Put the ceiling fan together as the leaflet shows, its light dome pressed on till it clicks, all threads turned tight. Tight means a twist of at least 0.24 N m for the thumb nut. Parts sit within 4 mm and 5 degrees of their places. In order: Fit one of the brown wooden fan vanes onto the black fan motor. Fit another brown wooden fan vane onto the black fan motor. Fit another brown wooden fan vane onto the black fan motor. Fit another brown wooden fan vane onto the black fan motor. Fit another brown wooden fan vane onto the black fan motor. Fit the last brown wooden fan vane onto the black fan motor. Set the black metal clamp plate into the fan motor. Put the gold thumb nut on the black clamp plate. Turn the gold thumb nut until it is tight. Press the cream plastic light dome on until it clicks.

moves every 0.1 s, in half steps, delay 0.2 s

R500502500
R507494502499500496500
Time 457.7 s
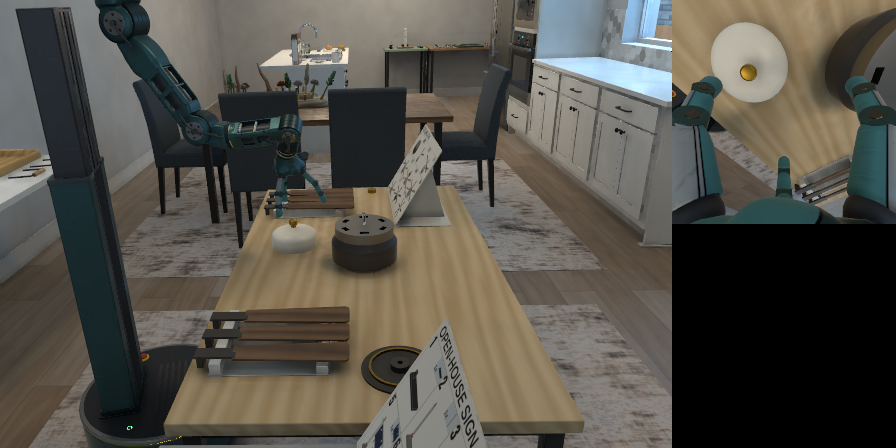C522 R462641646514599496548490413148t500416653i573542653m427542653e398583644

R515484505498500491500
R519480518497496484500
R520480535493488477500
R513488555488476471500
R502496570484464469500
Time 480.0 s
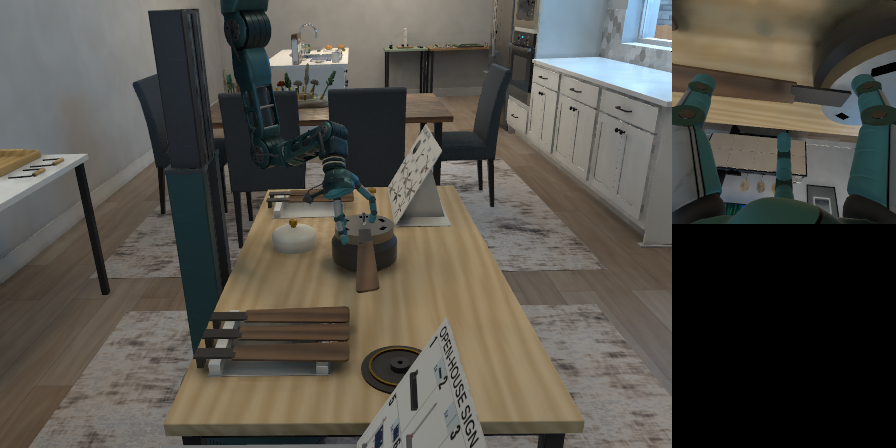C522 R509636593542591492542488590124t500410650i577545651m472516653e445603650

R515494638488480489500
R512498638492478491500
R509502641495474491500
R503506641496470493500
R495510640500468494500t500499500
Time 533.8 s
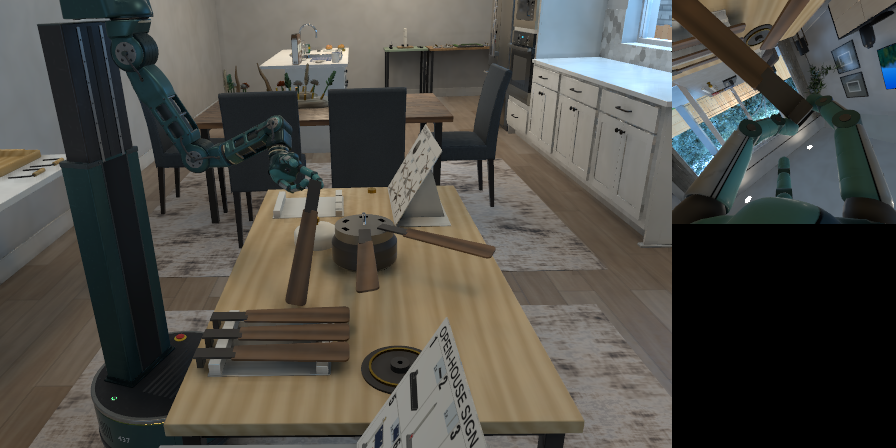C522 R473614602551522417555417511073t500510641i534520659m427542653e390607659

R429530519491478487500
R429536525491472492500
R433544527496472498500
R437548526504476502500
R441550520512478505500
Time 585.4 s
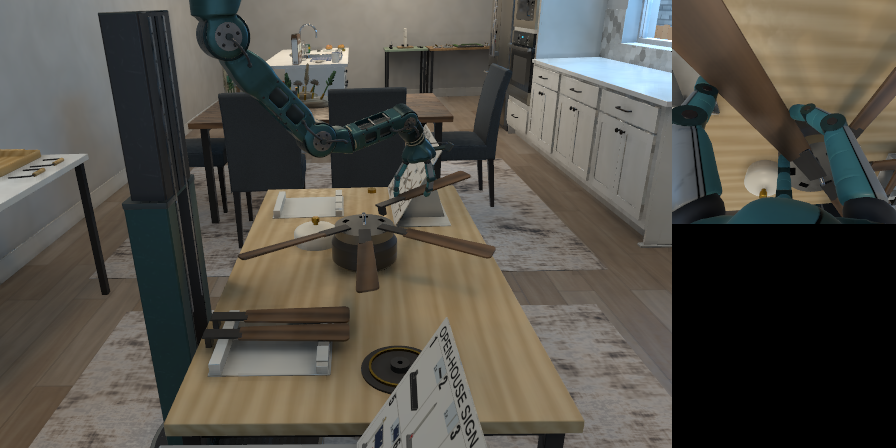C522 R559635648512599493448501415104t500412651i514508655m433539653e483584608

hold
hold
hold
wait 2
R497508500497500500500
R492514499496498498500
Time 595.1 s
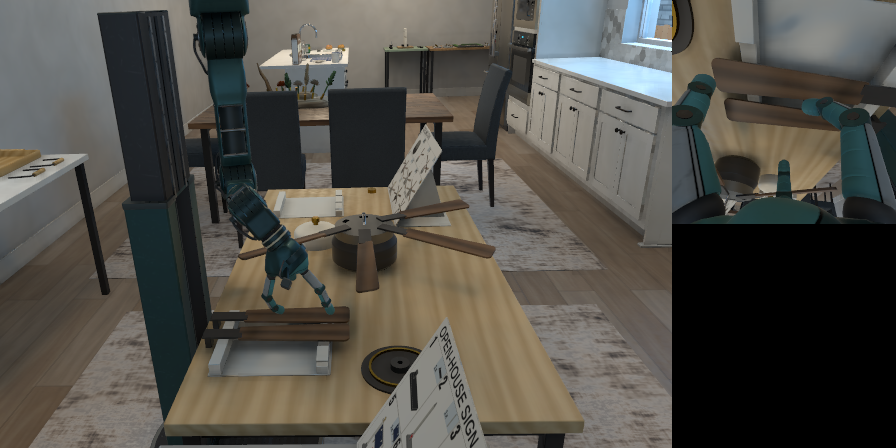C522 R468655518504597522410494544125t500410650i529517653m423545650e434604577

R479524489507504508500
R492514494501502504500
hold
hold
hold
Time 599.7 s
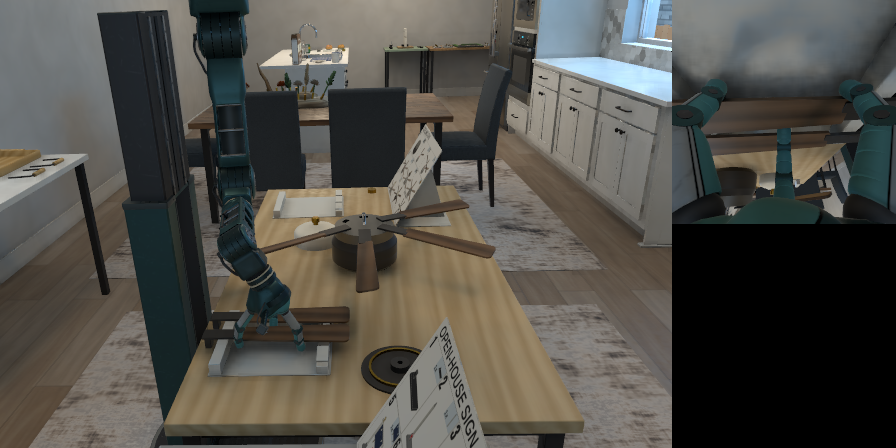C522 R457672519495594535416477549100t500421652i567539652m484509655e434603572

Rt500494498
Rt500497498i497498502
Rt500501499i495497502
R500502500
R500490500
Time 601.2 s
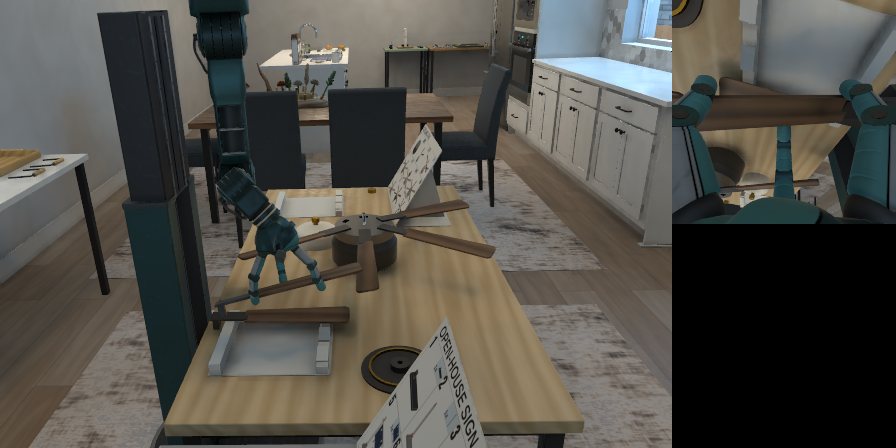C522 R466643526509599507404507527104t500412649i567539653m486508655e431604590

R563452578465444475500
R564456582470440478500
R564460585474438480500
R562466586480434486500
R559470592484432490500
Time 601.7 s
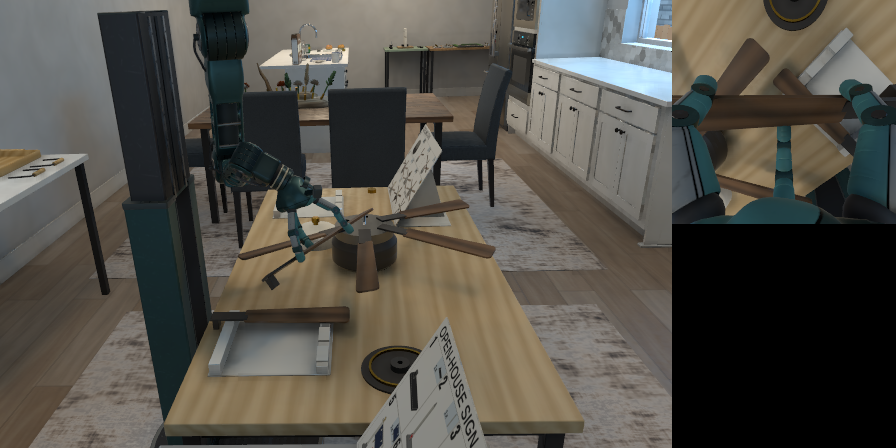C522 R483629545534593484408529473104t500412649i567539653m486508655e423601607

R553478600489430494500
R544486608492430499500
R530494617494430505500
R514502626496434511500
R495510632498440515500
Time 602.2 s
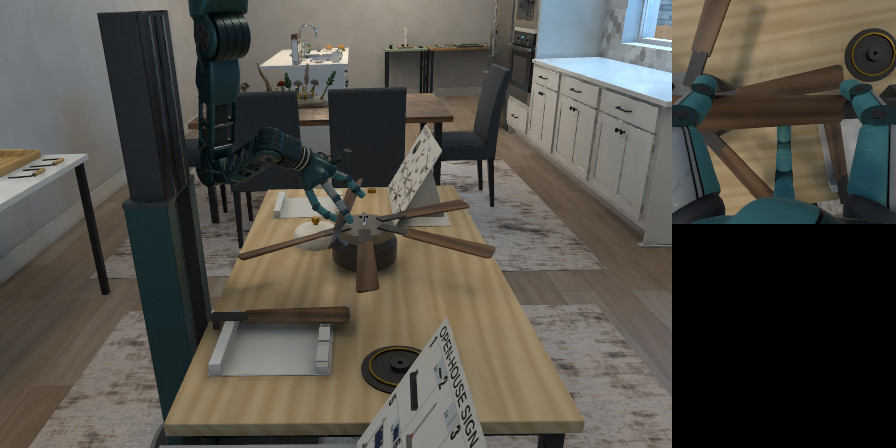C522 R498621571547588496444527422104t500412649i567539653m486508655e416601600

R480514632495444518500
R463520631494450521500
R452522630494456524500
R440526626491458526500
R435528623487458530500
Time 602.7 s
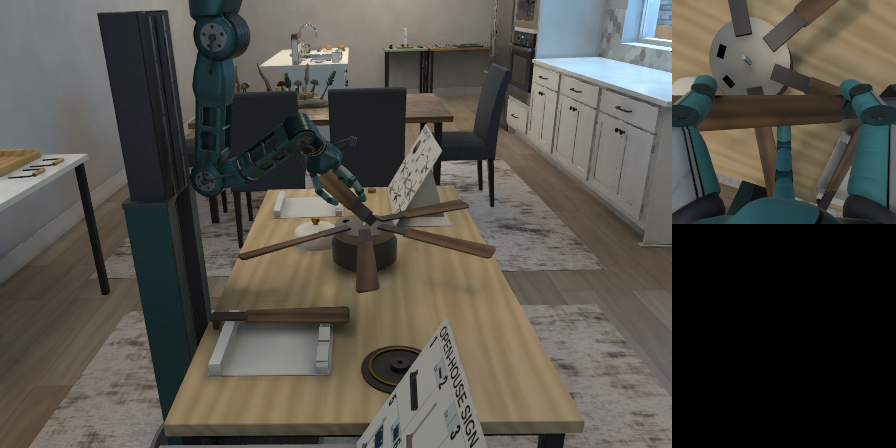C522 R495623605532594513489517402104t500412649i567539653m486508655e416603587

R435530618481456533500
R439530612476456534500
R444528597475460532500
R452526582474464531500
R463526558476470527500
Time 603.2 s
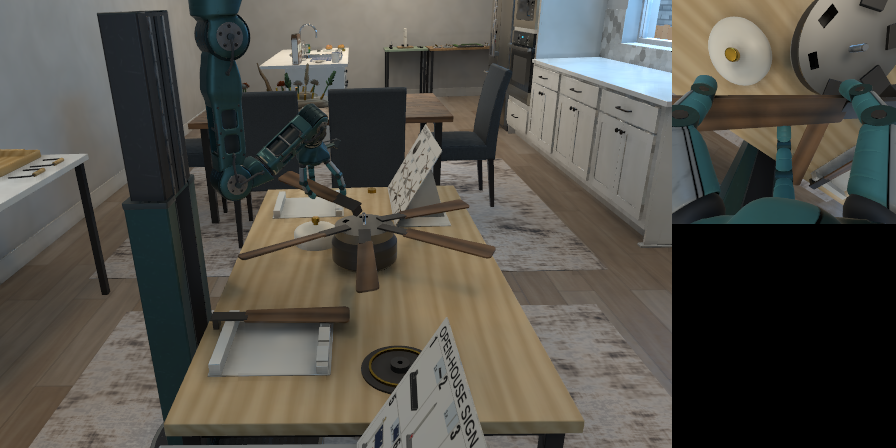C522 R478629636503600505525504403104t500412649i567539653m486508655e432604585

R472528538480476520500
R483524520486484512500
R492518509492490507500
R497512503
R498506501500498503500
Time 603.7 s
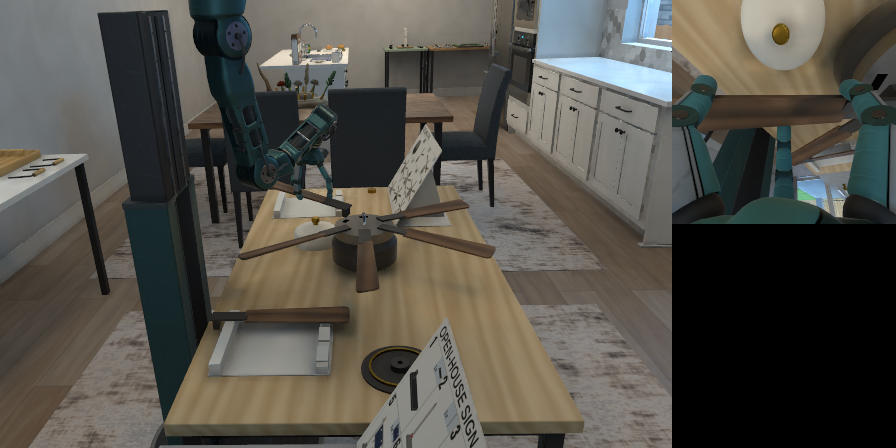C522 R468636649484597483549493413104t500412649i567539653m486508655e444603598

hold
hold
hold
hold
hold
R503512500497502500500
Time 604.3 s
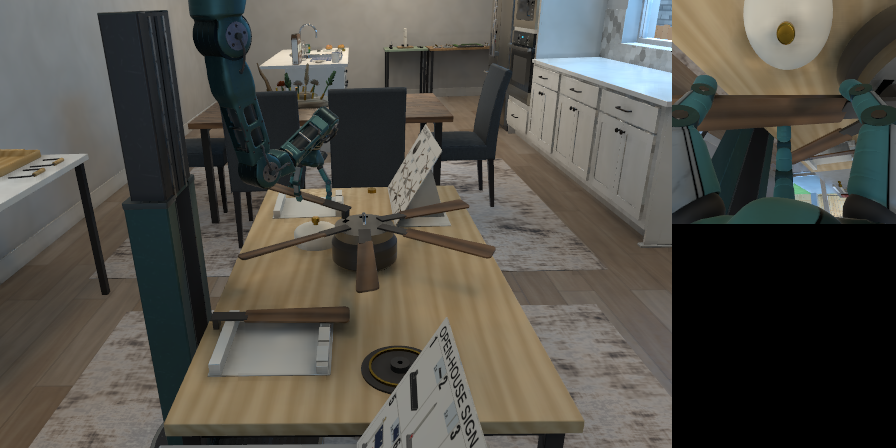C522 R468637650483597482552493415104t500412649i567539653m486508655e445602599

R504520502494504502500
R503518503
R501510502
R500508497
R500508497
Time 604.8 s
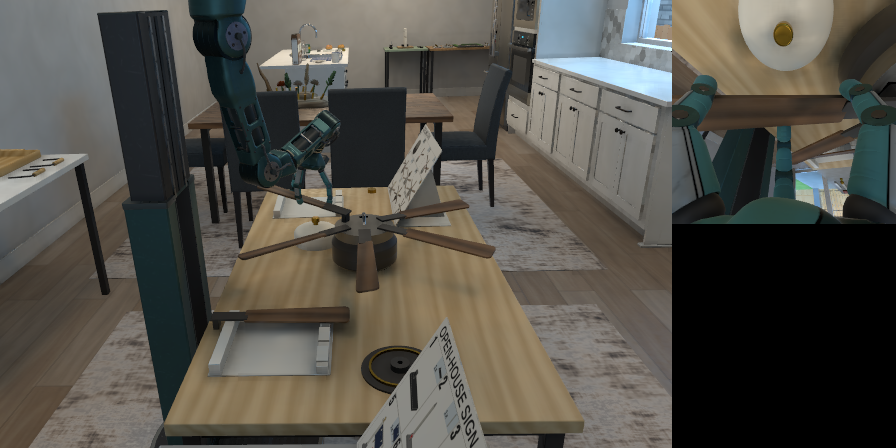C522 R468640650481596479550491414104t500412649i567539653m486508655e445602600

R498512501494500500500
R498516504487498501500
R498520507484498500500
R501518507486500499500
R500512506
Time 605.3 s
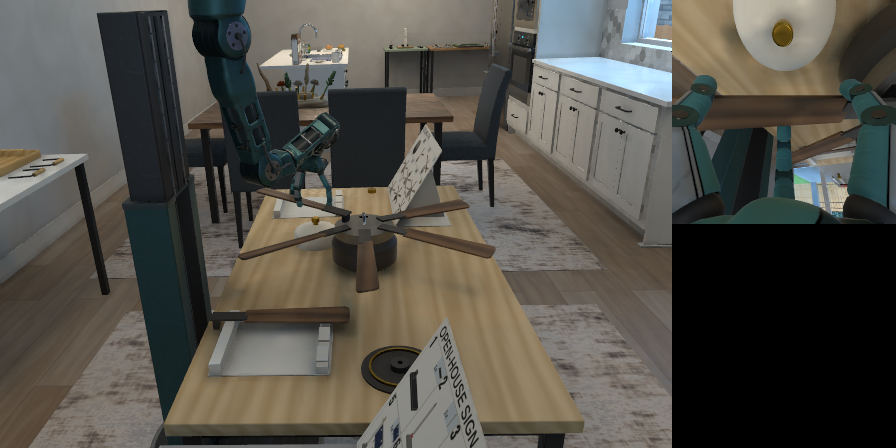C522 R468642650482595474551486415104t500412649i567539653m486508655e446602601

hold
hold
hold
R501510502497500500500
R501518502496500498500
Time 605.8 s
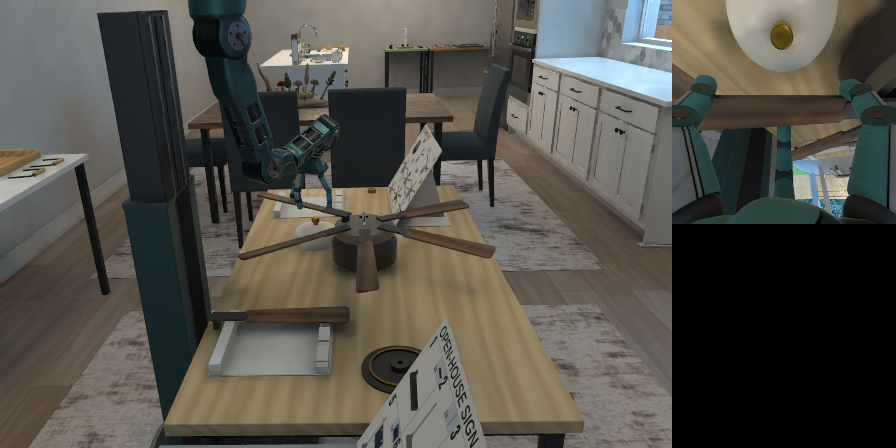C522 R468644651482593469551482416104t500412649i567539653m486508655e447601603

R500520503496500498500
R500516500
R500510500
hold
hold
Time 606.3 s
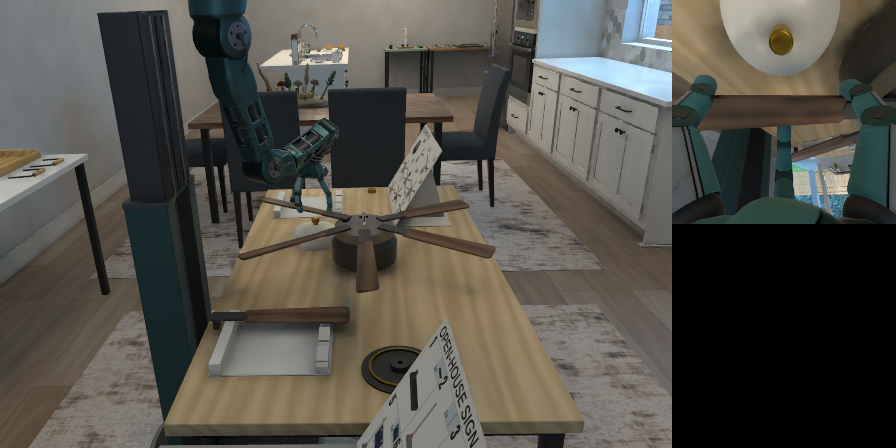C522 R468648651483593466551479416104t500412649i567539653m486508655e447601604

hold
R501506502
R501512502500498497500
R500514500
R500512500
hold
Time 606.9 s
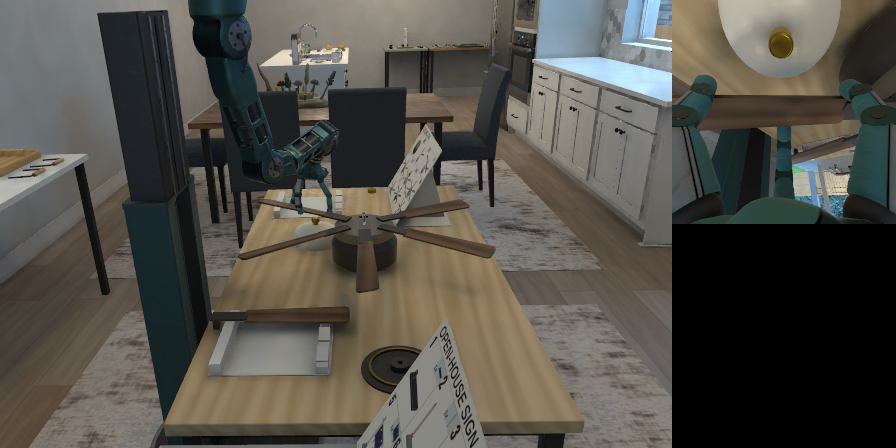C522 R468649651484593466551479417104t500412649i567539653m486508655e447601604

R501504502
hold
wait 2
Rt500497500i507504498m492505499
Rt500500502i508505498
Ri509505498m492505499
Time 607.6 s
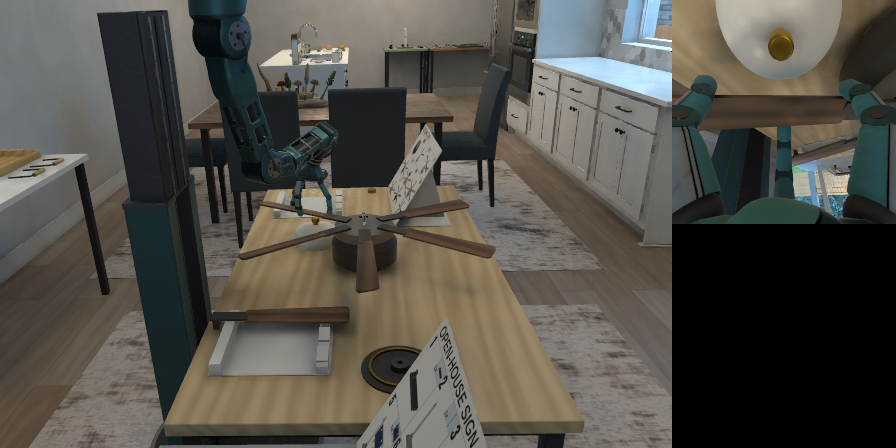C522 R468650651485593466551478417104t500412649i567539653m486508655e446601604

Rt500496499i506504498m489506500
Rt500491496i503502499m493504501
Rt500487493i501500500m497502501
Rt500493495
Rt500503501m500500499
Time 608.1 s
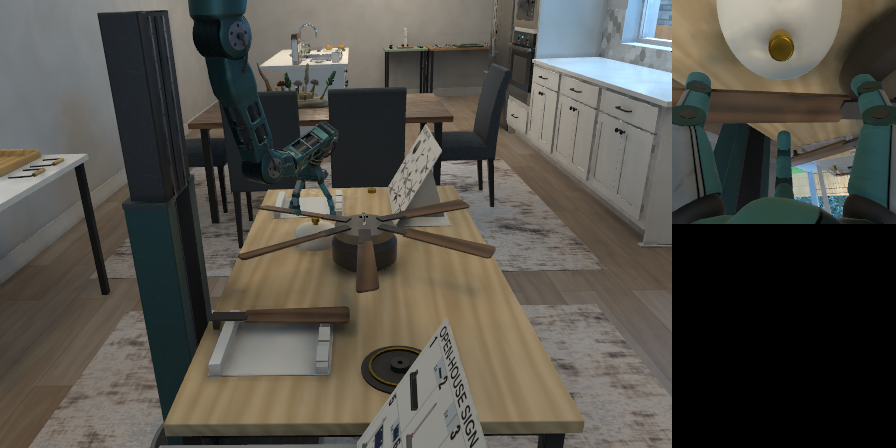C522 R468650651484593467551479417128t500404648i577545650m473516655e446601604

Rt500509505m499501498
Rt500509505
Rt500507503
hold
Rt500501501
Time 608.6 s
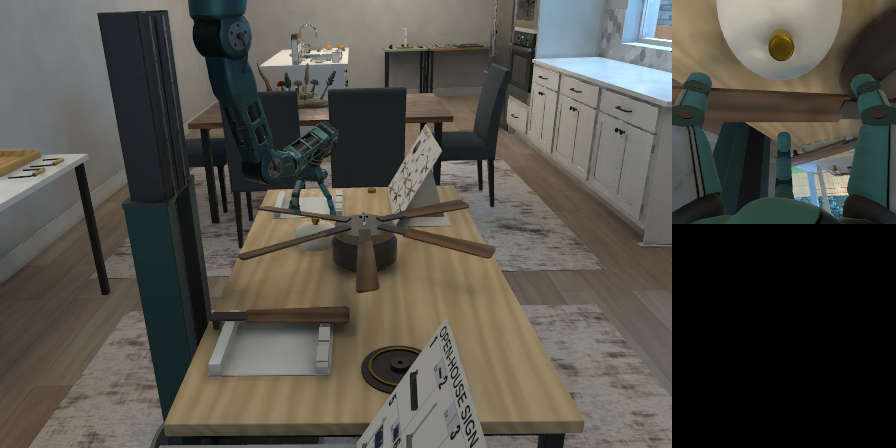C522 R468650651484593467551479417125t500407649i577545651m472516653e446601604

Rt500498500
hold
Rt500497499
Rt500500499
R504490507t500502500
R509476516t500503501
R524460516506504495500t500503501
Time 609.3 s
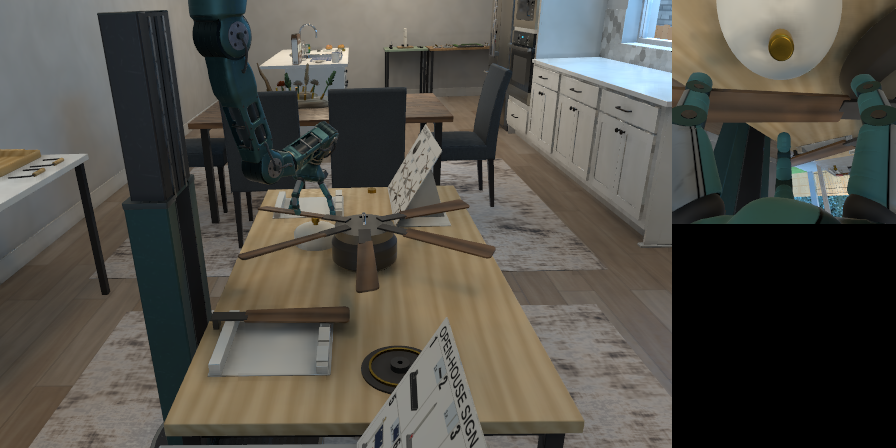C522 R468650651484593467551479417126t500407649i577545651m472516653e446601604

R536448505514510488500
R551446477525518480500t500501500
R561452442534524473500
R564458409538530467500t500499500
R561460391537534463500
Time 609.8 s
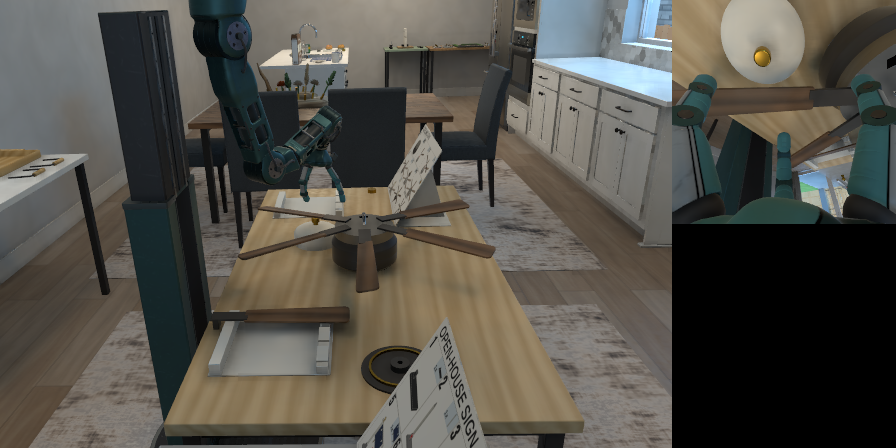C522 R476639653490597477544484412123t500411650i577545651m472516653e448601603

R559462382534536463500
R558462381529538464500
R557466376524540466500
R551470373518544469500
R543476370515548474500
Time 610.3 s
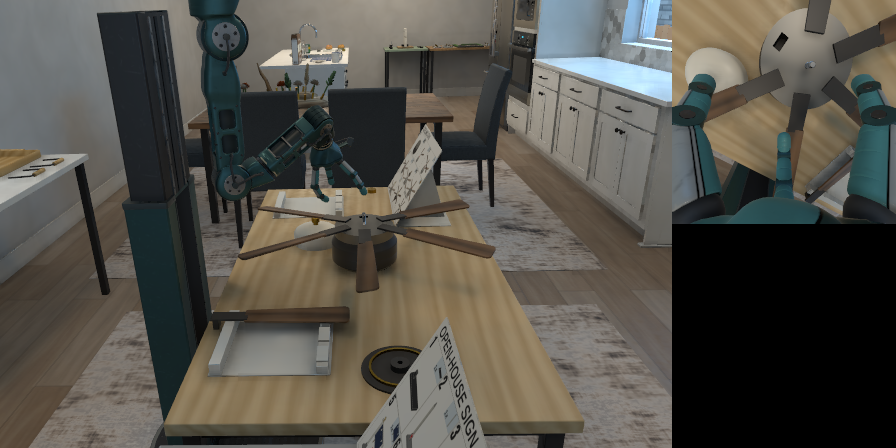C522 R494626623522597510509508401124t500410650i577545651m472516653e429604584

R536480368513552478500
R522488364512556484500
R509496362512560489500
R490510370512564495500
R476520378513568499500
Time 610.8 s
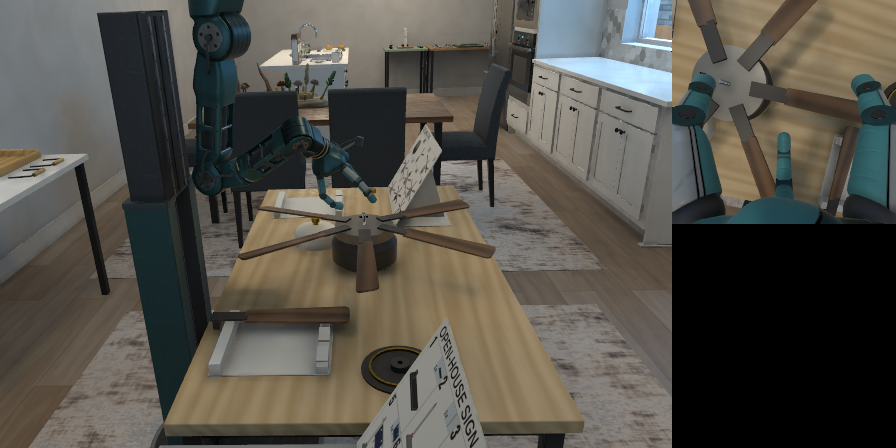C522 R503620592544590508473522406124t500410650i577545651m472516653e417603590

R461532391515568505500
R451540402516568510500
R443550414517568517500
R439556424521566521500
R435560432525564526500
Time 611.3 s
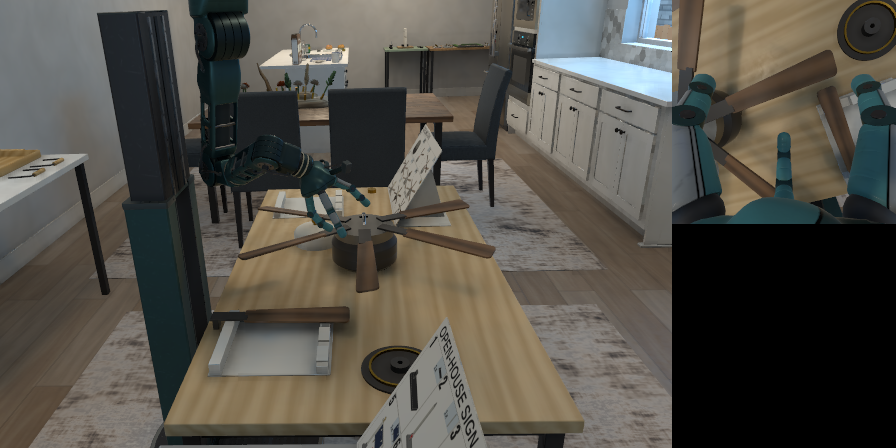C522 R495626560542590493422532446124t500410650i577545651m472516653e418601602

R433562436528562526500
R433564442531558529500
R433566444533556532500
R434564449535552534500
R437562452535550531500
